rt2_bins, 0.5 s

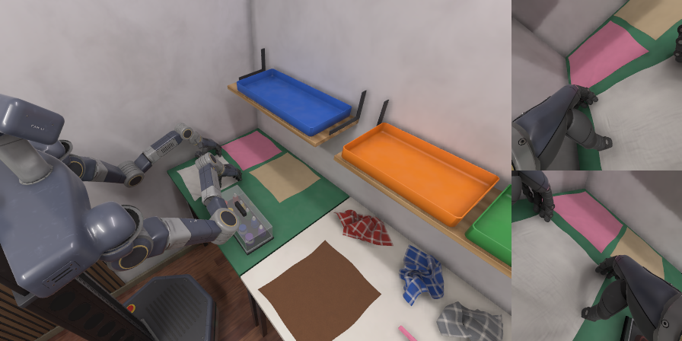R 586 34 19, -5 11 -99, 100 -7 -5, 80, tips 15 0 124, 21 93 125, 4 97 126, -13 95 121, -28 95 107. L 652 224 19, -7 1 -100, -98 17 7, 80, tips 15 0 124, 21 -94 125, 4 -96 125, -12 -94 122, -27 -95 107. Base. Camera 71 -682 915, 51 51 -69, 67 -74 -6

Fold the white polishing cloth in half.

0 114 133 138 127 125 122 44 128 128 128 128 128 128 129 121 128 128 128 128 128 128 128 116 133 139 128 125 126 43 128 128 128 128 128 128 128 131 128 128 128 128 128 128 128 128 128 128
